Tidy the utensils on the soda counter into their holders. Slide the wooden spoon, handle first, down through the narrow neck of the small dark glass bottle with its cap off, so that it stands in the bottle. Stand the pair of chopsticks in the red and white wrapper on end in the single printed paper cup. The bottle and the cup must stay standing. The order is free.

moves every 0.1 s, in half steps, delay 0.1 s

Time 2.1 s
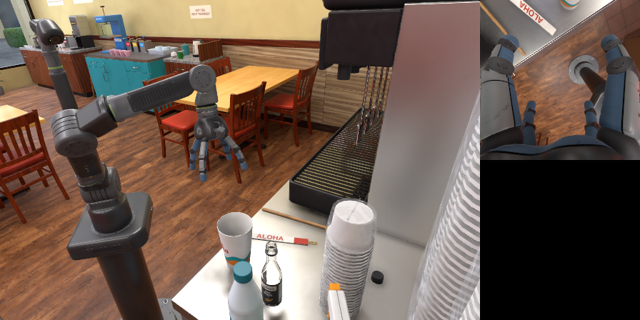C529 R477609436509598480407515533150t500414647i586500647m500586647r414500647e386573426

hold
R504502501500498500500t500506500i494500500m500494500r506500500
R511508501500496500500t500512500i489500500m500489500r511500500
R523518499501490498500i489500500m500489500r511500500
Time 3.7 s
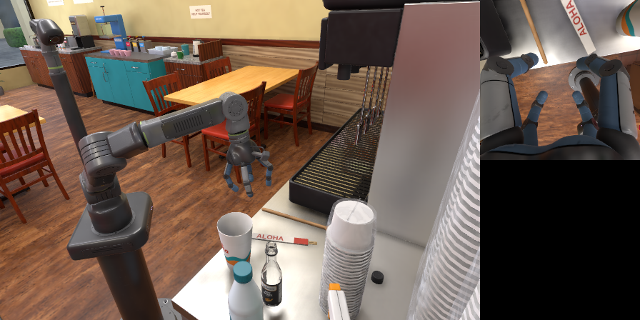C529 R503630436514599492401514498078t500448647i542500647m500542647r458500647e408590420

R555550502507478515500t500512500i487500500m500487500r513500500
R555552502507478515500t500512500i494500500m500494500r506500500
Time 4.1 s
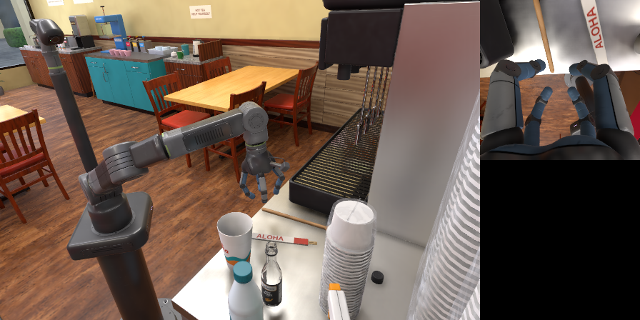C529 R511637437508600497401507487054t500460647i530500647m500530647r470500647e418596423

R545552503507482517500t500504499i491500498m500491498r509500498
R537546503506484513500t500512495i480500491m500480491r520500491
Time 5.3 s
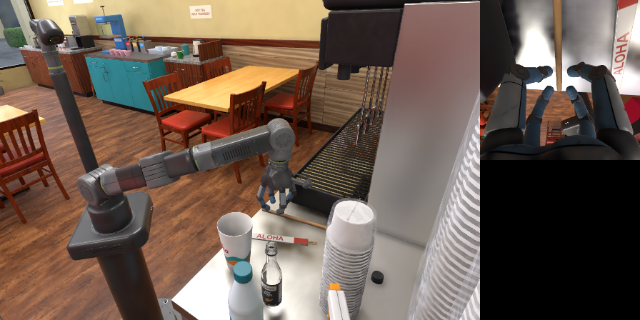C529 R520650437495600502404496474038t500473647i527500646m500527646r473500646e435610435

R508526500
R504526499502500499500
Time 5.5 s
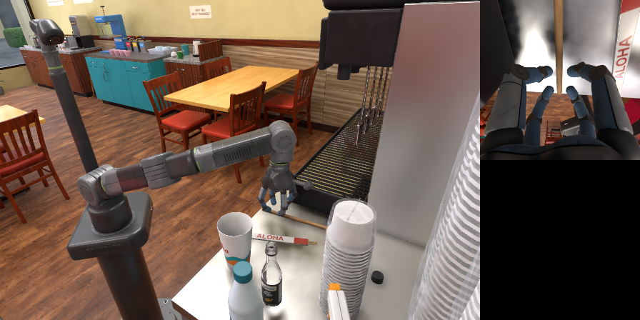C529 R521651437495600502404496474038t500473647i527500646m500527646r473500646e435611436

R502520499
R501516498
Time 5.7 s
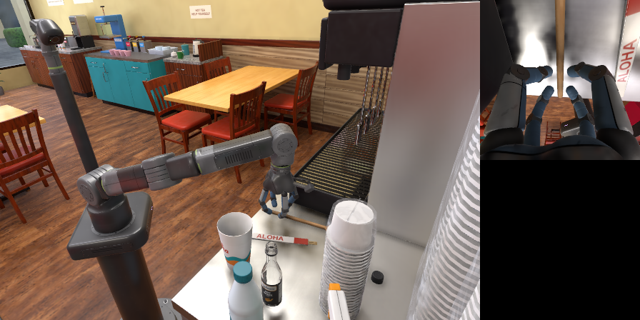C529 R522654437495600502404496473038t500473647i527500646m500527646r473500646e435612435

hold
R500506500
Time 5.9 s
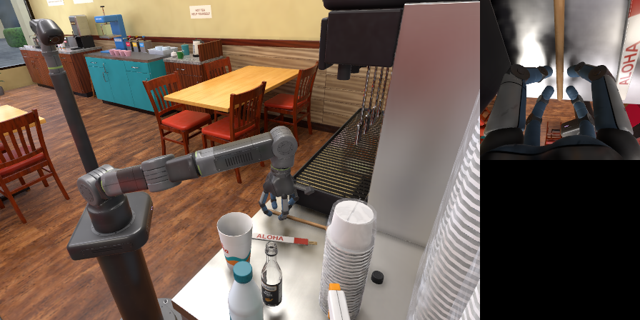C529 R522655437495600503404496474038t500473647i527500646m500527646r473500646e435612434

hold
hold
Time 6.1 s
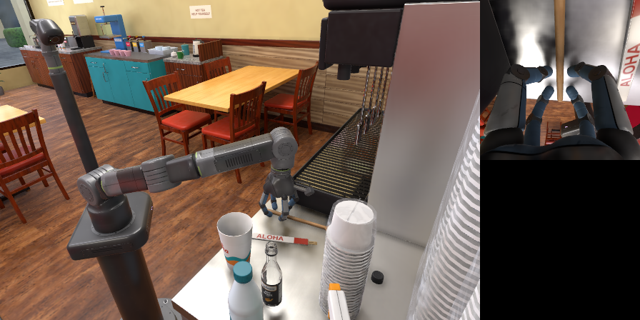C529 R522656437496600503404496474038t500473647i527500646m500527646r473500646e435612434

hold
Rt500505500i496500500m500495500r505500500
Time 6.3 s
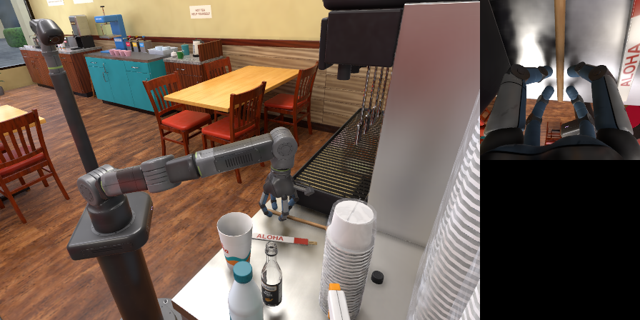C529 R522656437496600503404497474038t500473646i527500646m500527646r473500646e435612434

R500502500
Rt500505500i496500500
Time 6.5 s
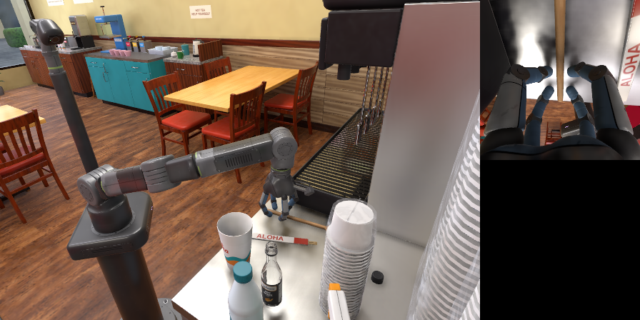C529 R522656437496600503404497474034t500475647i526500646m500525647r475500647e435612434

Rt500505500i496500500m500495500r505500500
Rt500505500i496500500m500495500r505500500
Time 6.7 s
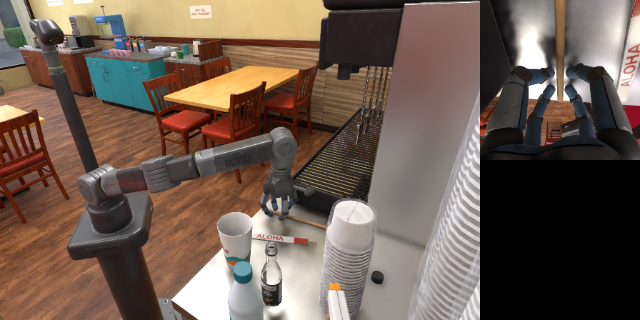C529 R522656437496600503404497474029t500478646i523500646m500522646r478500646e435612434

Rt500505500i496500500m500495500r505500500
Rt500505500i496500500m500495500r505500500
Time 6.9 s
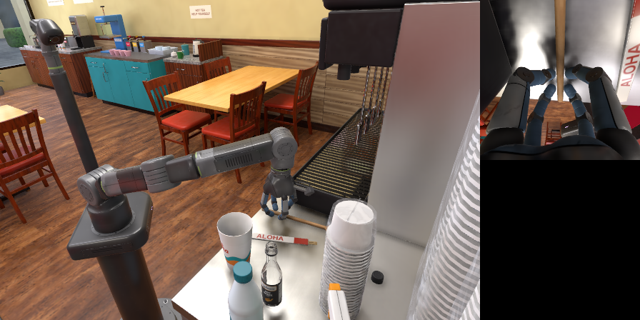C529 R522656437496600503404497474022t500481646i521500646m500520647r480500647e435612434

Rt500503500i496500500m500495500r505500500
Rt500499500i495500500m500500499r505500500
